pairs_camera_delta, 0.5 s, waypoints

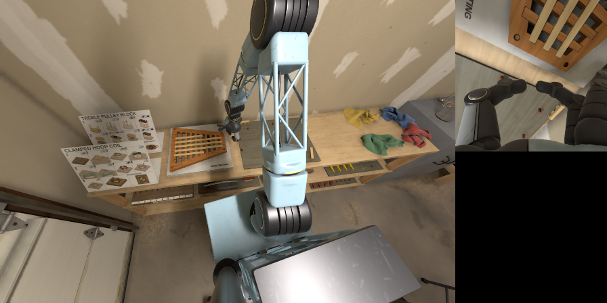R 26 -104 1037, -3 48 87, -54 -75 39, 16, tips 0 -21 158, 30 123 159, 0 19 160, -30 123 158. Base. Head -16 57. Camera 930, 0 -54 -84

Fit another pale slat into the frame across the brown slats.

position x=+200 y=+19 z=-15 rotation rx=+0.3 ry=-8.9 rz=-13.1 grip=+1 thumb thumb_x=+0 thumb_y=+0 thumb_z=+0 index index_x=+0 index_y=+3 index_z=-2 middle middle_x=+0 middle_y=-1 middle_z=+0 ring ring_x=+0 ring_y=+2 ring_z=-1
